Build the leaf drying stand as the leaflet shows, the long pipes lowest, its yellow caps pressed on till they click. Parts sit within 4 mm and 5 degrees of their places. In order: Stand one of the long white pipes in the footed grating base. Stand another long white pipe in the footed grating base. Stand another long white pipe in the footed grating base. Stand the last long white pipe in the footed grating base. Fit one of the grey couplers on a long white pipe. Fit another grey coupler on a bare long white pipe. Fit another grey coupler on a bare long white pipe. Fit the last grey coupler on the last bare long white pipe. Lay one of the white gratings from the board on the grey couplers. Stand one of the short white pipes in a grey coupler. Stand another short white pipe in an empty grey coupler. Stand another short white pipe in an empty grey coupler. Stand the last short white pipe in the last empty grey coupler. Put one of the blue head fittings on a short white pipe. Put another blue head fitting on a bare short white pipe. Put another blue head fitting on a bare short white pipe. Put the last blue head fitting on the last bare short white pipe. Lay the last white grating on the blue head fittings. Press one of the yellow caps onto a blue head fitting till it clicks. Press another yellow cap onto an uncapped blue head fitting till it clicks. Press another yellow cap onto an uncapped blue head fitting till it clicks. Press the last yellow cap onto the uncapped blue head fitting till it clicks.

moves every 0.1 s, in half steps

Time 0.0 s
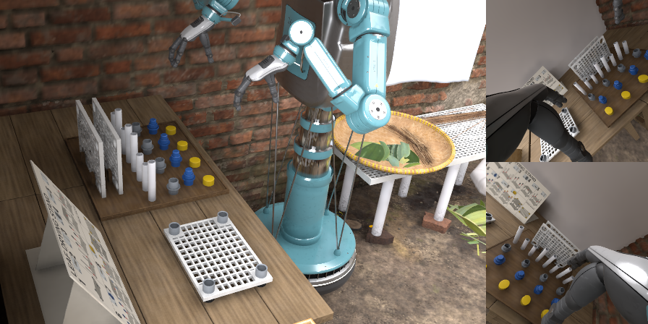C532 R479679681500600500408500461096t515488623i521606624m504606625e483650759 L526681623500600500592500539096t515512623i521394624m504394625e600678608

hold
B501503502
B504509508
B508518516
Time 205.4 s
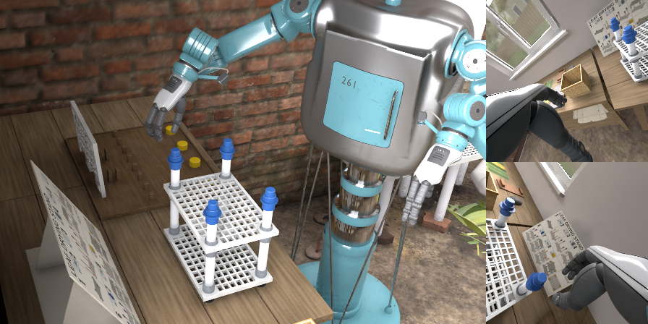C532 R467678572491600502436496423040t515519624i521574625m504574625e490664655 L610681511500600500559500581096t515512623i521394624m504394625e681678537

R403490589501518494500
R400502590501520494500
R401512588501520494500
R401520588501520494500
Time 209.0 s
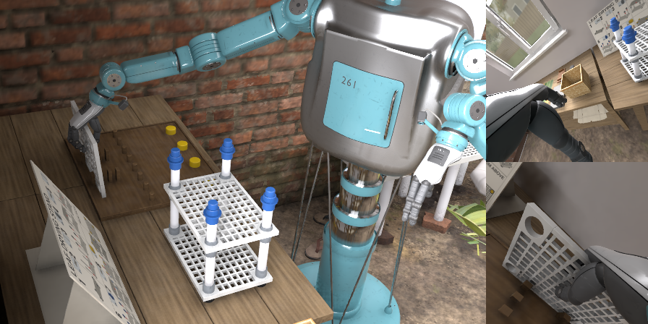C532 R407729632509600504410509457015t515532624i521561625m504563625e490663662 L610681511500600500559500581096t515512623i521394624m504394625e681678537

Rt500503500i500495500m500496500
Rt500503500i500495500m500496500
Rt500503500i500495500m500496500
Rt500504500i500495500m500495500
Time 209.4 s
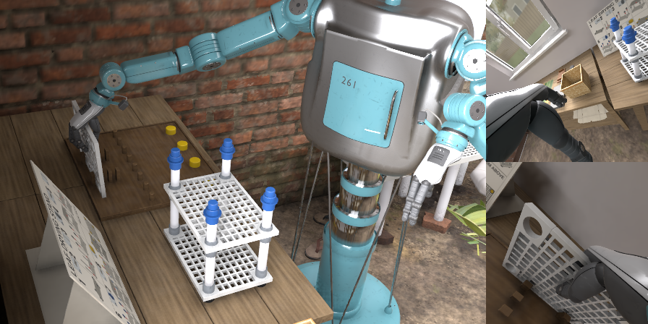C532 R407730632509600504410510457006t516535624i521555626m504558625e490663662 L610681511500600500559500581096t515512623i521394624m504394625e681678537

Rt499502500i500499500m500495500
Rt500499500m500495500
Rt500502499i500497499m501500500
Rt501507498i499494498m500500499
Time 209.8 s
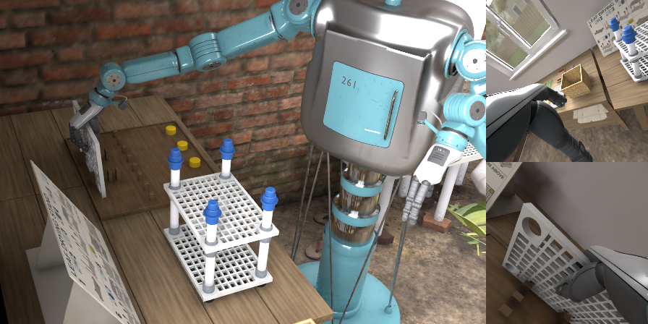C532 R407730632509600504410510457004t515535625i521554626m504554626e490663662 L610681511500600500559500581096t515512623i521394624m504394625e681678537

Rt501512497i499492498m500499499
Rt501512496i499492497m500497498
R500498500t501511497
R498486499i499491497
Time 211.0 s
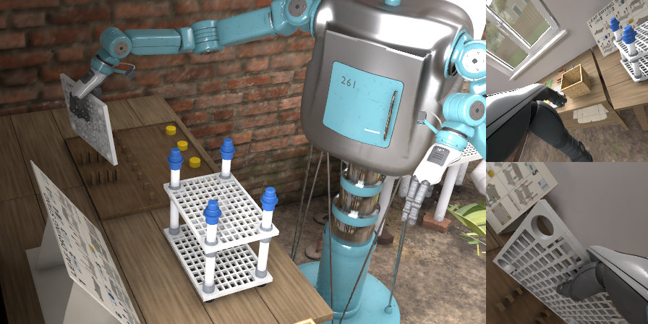C532 R411699625498599516420508440002t515537625i520553626m504554625e489655674 L610681511500600500559500581096t515512623i521394624m504394625e681678537

R587446433538442522500
R587456435539442525500
R583462438538444527500
R581466441540444528500
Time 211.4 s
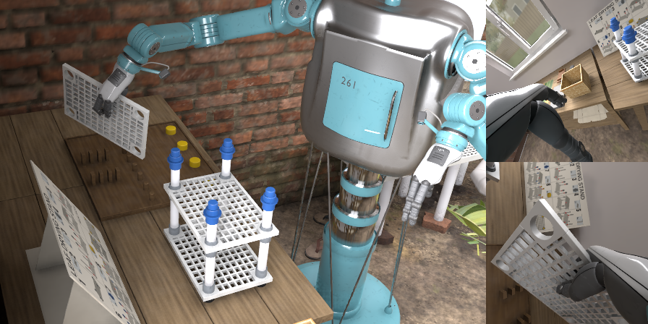C532 R428689612469588536449517416002t515537625i520552626m504555625e488653677 L610681511500600500559500581096t515512623i521394624m504394625e681678536

R577470444539444530500
R577472444538446531500
R576474445538446531500
R575476447535444532500
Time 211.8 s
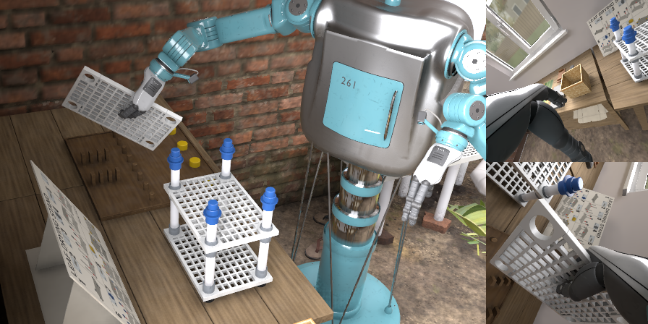C532 R443682600436566539479534408002t515537625i520552626m504555625e487654672 L610681511500600500559500581096t515512623i521394624m504394625e681678536

R575478449535444532500
R577480448535446532500
R578482446536446530500
R578486446536444530500
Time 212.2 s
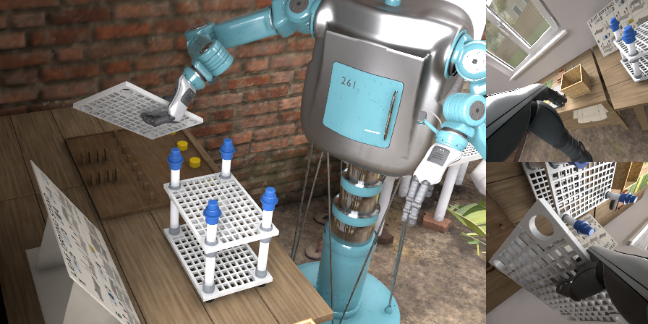C532 R458677588410539521505556417002t515537625i520552626m504555625e487656665 L610681511500600500559500581096t515512623i521394624m504394625e681678536

R578488446537444529500
R582488444539446530500
R585490441541446529500
R589492439541448529500
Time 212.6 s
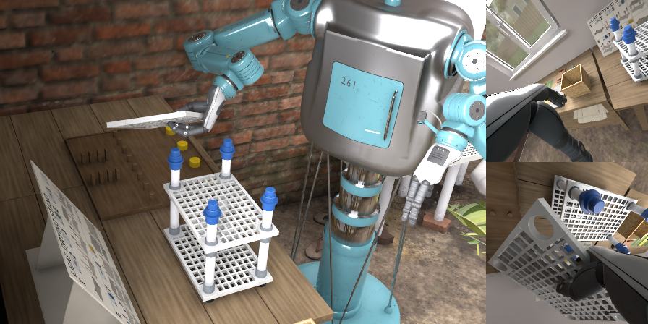C532 R475674575402517490520579443002t515537625i520552626m504555625e487659652 L610681511500600500559500581096t515512623i521394624m504394625e681678536

R591494435543450530500
R596500431543454530500
R596506431540456530500
R585518438535464528500
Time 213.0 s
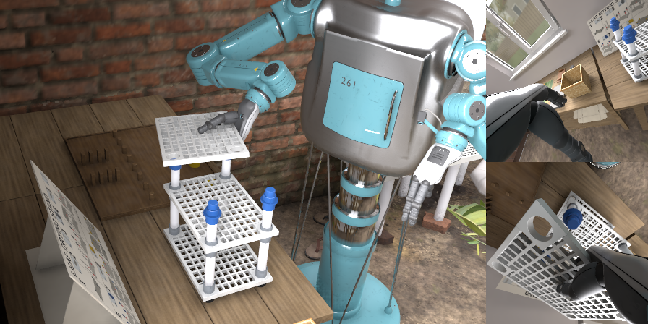C532 R495674559409504459515596477002t515537625i520552626m504556625e492661632 L610681511500600500559500581096t515512623i521394624m504394625e681678536

R567530450526472523500
R541534470514484512500
R519530485504494505500
R506518497
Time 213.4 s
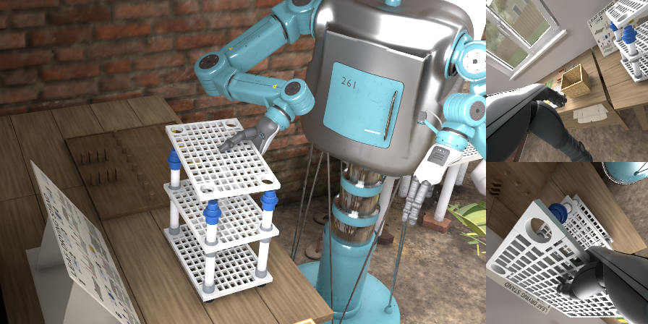C532 R505680551415500448506599491002t514537624i520552626m504556625e497663623 L610681511500600500559500581096t515512623i521394624m504394625e681678536

hold
hold
R500500500
R500502500498498499500
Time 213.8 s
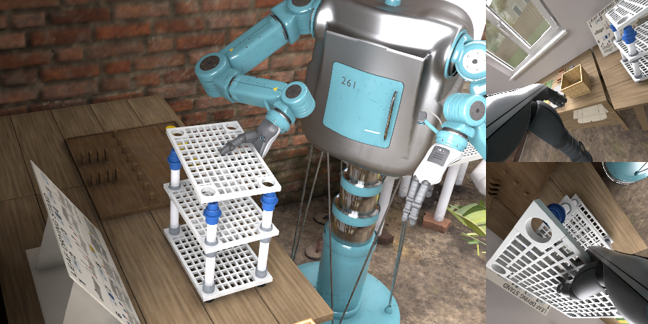C532 R506681551415500448506599491002t515537624i520552626m504556625e497663623 L610681511500600500559500581096t515512623i521394624m504394625e681678536

hold
R501502503496498498500
R501504503496496498500
R501506503495496497500
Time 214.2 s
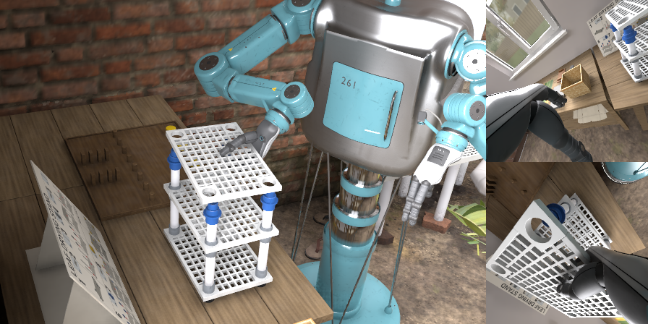C532 R506682551416500446507599489002t515537624i520552626m504556625e497663625 L610681511500600500559500581096t515512623i521394624m504394625e681678536

R500506500495494497500
R499506502496494495500
R501506503496496495500
R502504501495496497500
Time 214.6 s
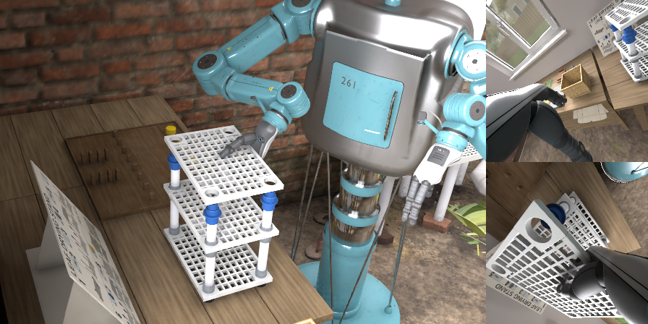C532 R506684551418501443511598486002t515537624i520552626m504556625e495664628 L610681511500600500559500581096t515512623i521394624m504394625e681678536

R500504500
R500504500498498499500
R500504500
R500504500
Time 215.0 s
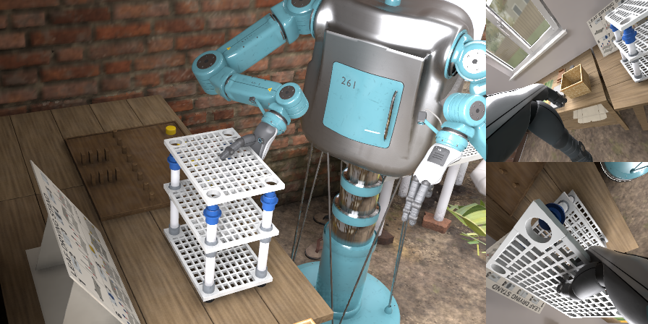C532 R506685551419501442512598485002t515537624i520552626m504556625e495664629 L610681511500600500559500581096t515512623i521394624m504394625e681678536

R500504500
R500504500
hold
Rt503510497i500493497m500496499
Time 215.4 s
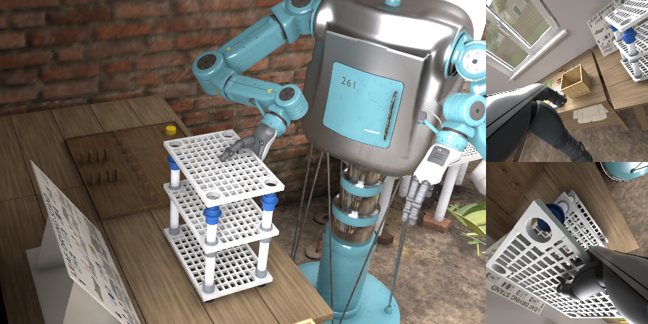C532 R506686551419501442512598485002t515537624i520552626m504556625e495665629 L610681511500600500559500581096t515512623i521394624m504394625e681678536

hold
hold
R502500501
R502502501499500502500
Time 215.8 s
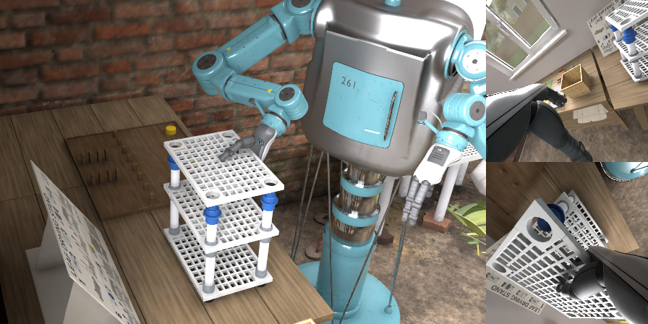C532 R506686551419501442512598485002t515537625i521552626m504556626e495665629 L610681511500600500559500581096t515512623i521394624m504394625e681678536

R502506501
R500508500
R500508500
R500508500
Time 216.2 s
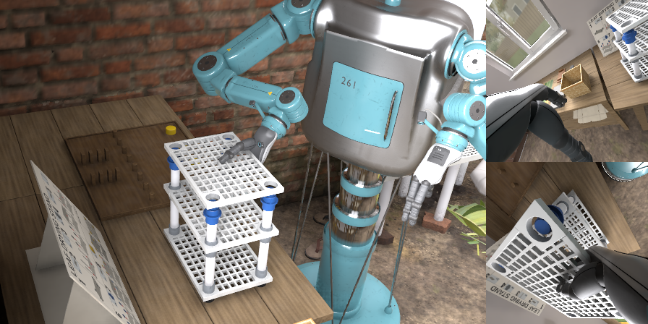C532 R506687551419500442511598485002t515537625i521552626m504556626e496665630 L610681511500600500559500581096t515512623i521394624m504394625e681678536

R500510500
R500510500
R500510500
R500510500
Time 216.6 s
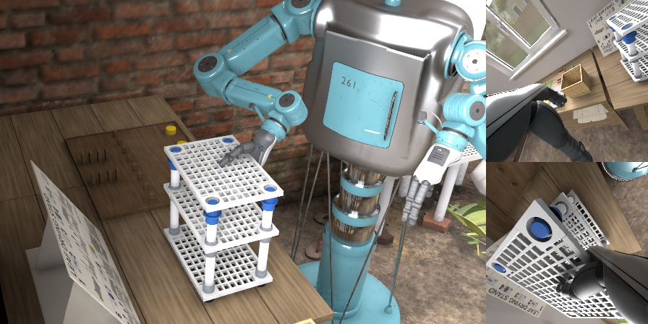C532 R506690551419500442511598485002t515537625i521552626m504556626e496666630 L610681511500600500559500581096t515512623i521394624m504394625e681678536

R500510500
R502510501
R502510501
R500510500
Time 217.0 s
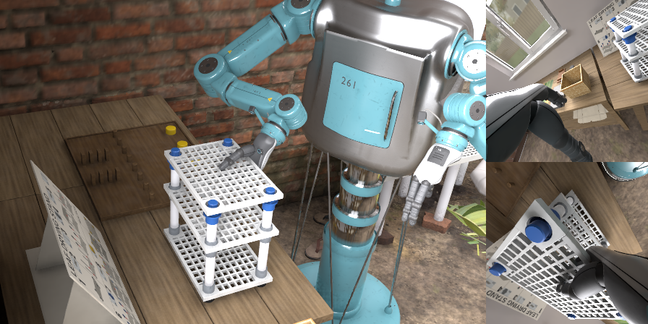C532 R506692551419500442511598485002t515537625i521552626m504556626e496667631 L610681511500600500559500581096t515512623i521394624m504394625e681678536

R500510500
R500510500
R500506500m500495498
hold
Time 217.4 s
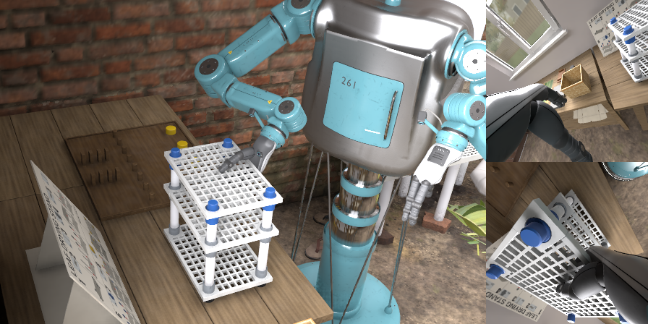C532 R506694551419500442511598485002t515536625i521551625m504555625e497668631 L610681511500600500559500581096t515512623i521394624m504394625e681678536

R500498500
Rt502511496i500495498
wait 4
R502500501t501505499i500497499m500498499
Rt500499500i500499500m500499500
Ri500501500m500501500
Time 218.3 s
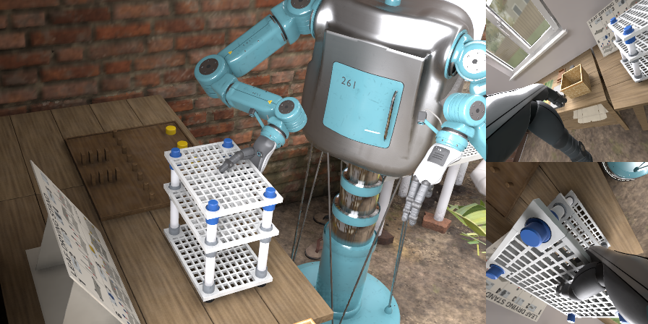C532 R506694551419500442511598485004t515535625i522553626m504556626e497668631 L610681511500600500559500581096t515512623i521394624m504394625e681678536

Rt500499500i500502500m500502500
Rt500499500i500502500m500502500
Rt500498500i500503500m500503500
R502500501t500492500i500511500m500508500
